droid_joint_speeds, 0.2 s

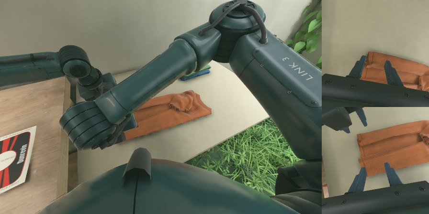R joints 104 -6 -101 115 -111 92 110, 345 80 91, 55 -2 -83, 17 -98 14, 46. L joints 98 43 -101 111 80 -72 -93, 481 137 78, 29 -11 -95, 26 -95 18, 47. Torso joints 323. Base. Head -8 48. Camera 107 -11 429, 66 -9 -74, -14 -99 0

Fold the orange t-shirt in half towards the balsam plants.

[-0.03, -0.25, -0.13, -0.08, -0.24, -0.06, -0.10, 0.58, -0.04, 0.01, -0.01, 0.00, -0.01, 0.07, -0.33, 0.57, 0.000, 0.000, 0.000, 0.00, 0.00, 0.00]
